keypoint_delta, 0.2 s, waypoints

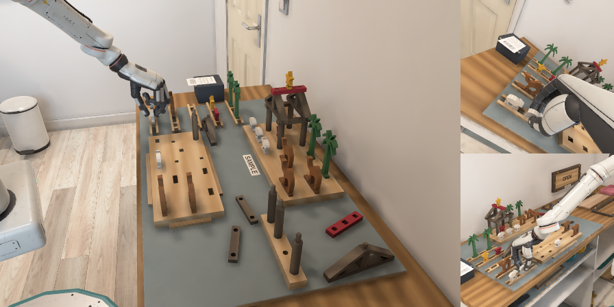R -285 565 1155, 0 100 0, 98 0 22, 14, tips 22 49 177, 34 83 178, 9 85 178, -14 57 94, -30 55 84. Base. Camera 630, -1 54 84, 100 1 0

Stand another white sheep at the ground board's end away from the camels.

R500500500507500501493500498t500504500i500495500m500496500r500500500l500500499
